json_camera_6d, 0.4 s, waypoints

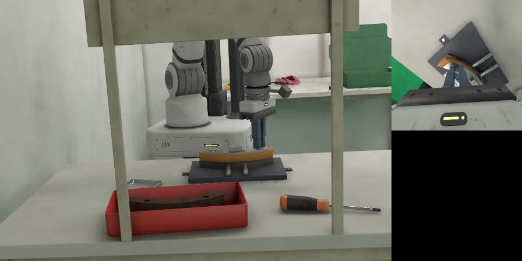R 170 34 1400, 6 98 21, -61 20 -76, 9. Camera 1255, -6 -98 -21
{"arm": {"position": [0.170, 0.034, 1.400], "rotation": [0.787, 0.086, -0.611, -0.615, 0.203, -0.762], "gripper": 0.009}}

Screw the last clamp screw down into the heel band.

{"arm": {"position": [0.169, 0.034, 1.400], "rotation": [0.784, 0.090, -0.614, -0.618, 0.201, -0.760], "gripper": 0.024}}
